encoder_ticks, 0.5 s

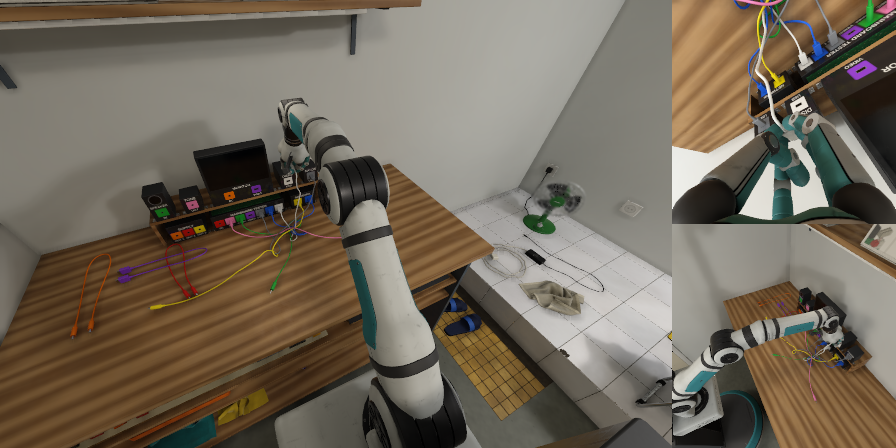R joints 3 42 55 0 60 -6, 832 -45 239, 39 -3 -92, 92 6 39, 28, tips 0 28 100, 10 -3 146, 14 13 152, -14 13 152, -8 -3 147. Torso joints 583. Base. Camera 19 153 735, 67 -30 -68, -41 -91 0
2085,2531,2671,2043,2729,1977,28,0,28,100,10,-3,146,14,13,152,-14,13,152,-8,-3,147,583,0,0,2048

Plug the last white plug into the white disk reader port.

2083,2553,2726,2059,2647,1973,13,0,28,99,-2,1,139,-2,8,146,1,9,147,1,-1,141,583,0,0,2048
